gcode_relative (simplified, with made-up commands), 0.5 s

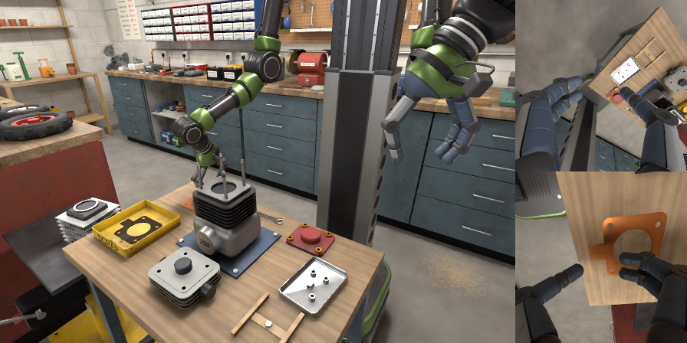R 396 -316 46, 0 0 -100, 100 -1 0, 45, tips 0 -31 129, 12 31 131, -12 31 130. L 537 334 365, 0 0 -100, 59 -81 0, 54, tips 0 36 146, 12 -35 146, -12 -34 146. Base. Camera 1027 395 549, -70 -56 -44, -61 79 -4

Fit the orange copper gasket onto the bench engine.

T1 G91 G1 X1.4 Y-0.2 Z-12.4 A0.0 B0.0 C0.0 S45.6
T2 G91 G1 X-0.1 Y0.0 Z0.3 A0.0 B0.0 C0.0 S53.6
